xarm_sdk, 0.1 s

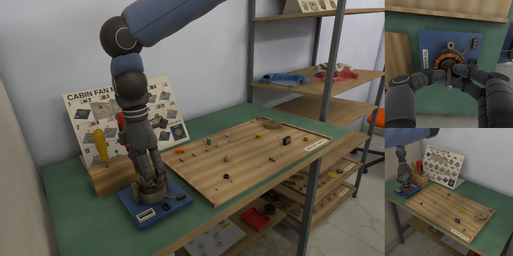R 716 89 78, 0 0 -100, -100 -3 0, 7, tips 0 -17 159, 15 16 161, -15 9 158. Base. Camera 193 267 445, 78 -50 -39, -56 -82 -7
arm.set_servo_cartesian([716.2, 89.4, 78.1, 179.7, -0.1, -88.3])
arm.set_gripper_position(39)
arm.move_thumb(0.0, -16.8, 159.0)
arm.move_index(15.2, 16.5, 160.6)
arm.move_middle(-15.2, 8.9, 158.4)
base.move(0.0, 0.0, 0.0)

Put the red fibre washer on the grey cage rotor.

arm.set_servo_cartesian([716.4, 89.5, 78.3, 179.7, -0.1, -88.3])
arm.set_gripper_position(26)
arm.move_thumb(0.0, -15.8, 158.0)
arm.move_index(15.2, 15.5, 159.6)
arm.move_middle(-15.2, 8.7, 158.3)
